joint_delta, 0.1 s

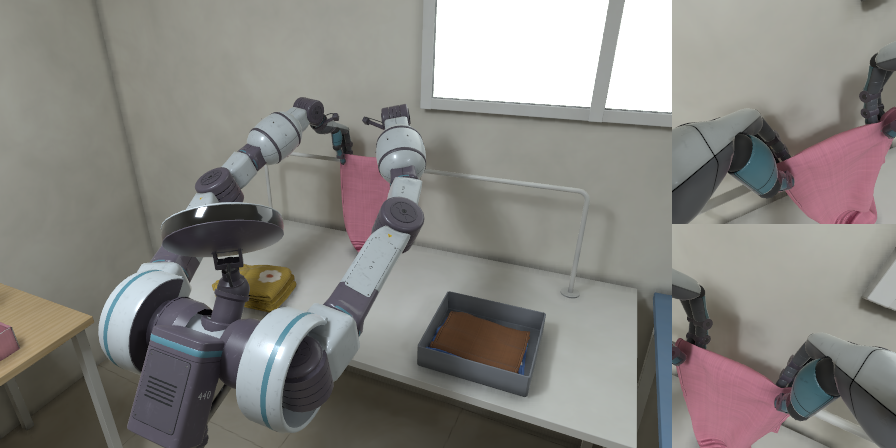R joints 137 6 -66 34 65 -70 30, 1079 -11 1188, 11 21 -97, 99 0 11, 8, tips 21 43 154, 30 70 155, 6 73 154. L joints 141 18 -79 35 83 -68 21, 1081 179 1183, 7 -21 -97, -100 -1 -7, 14, tips 21 -39 154, 30 -73 156, 5 -74 159. Torso joints 296. Base. Camera -554 -666 1816, 79 43 -44, 46 -89 -4

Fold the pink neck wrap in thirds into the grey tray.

R500497500494500501497492t500507498i500495499m500498500 L501495500490501497495486t502484496i500511496m501513494 B500500500
